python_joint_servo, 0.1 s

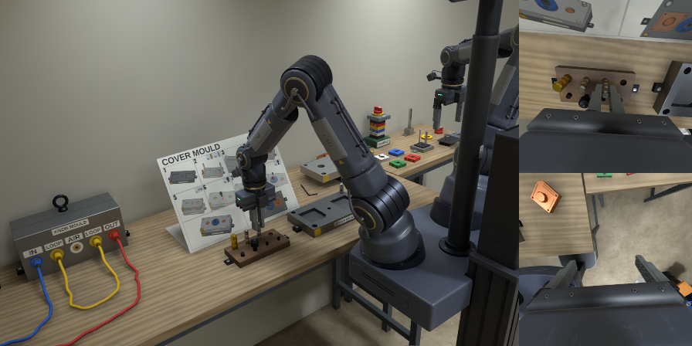R joints 25 -9 3 108 -19 74 -18, 298 -386 238, 0 0 -100, 0 -100 0, 110. L joints 4 20 -19 112 -18 43 -9, 388 351 69, 0 0 -100, 1 -100 0, 13. Torso joints 526. Base. Camera -566 901 732, 78 -47 -41, -54 -84 -7
right.servo_j([0.435, -0.159, 0.050, 1.890, -0.328, 1.291, -0.312])
right.gripper.move(0.110)
left.servo_j([0.071, 0.356, -0.332, 1.949, -0.310, 0.748, -0.152])
left.gripper.move(0.013)
torso.move(0.526)
base.move(0.000, 0.000, 0.000)

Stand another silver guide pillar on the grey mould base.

right.servo_j([0.435, -0.158, 0.050, 1.889, -0.328, 1.290, -0.312])
left.servo_j([0.020, 0.316, -0.324, 1.936, -0.318, 0.817, -0.109])
left.gripper.move(0.000)
